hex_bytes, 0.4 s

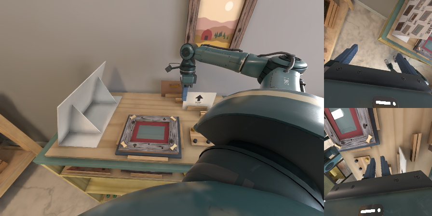R 109 368 487, -1 98 -18, 5 18 98, 16. L -580 108 138, -7 94 33, 98 1 19, 110. Base. Head -45 42. Camera 523, 0 67 74, 100 0 0

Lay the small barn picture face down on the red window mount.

4A9A496D8680802801DB3800800800800800800000800800800800800
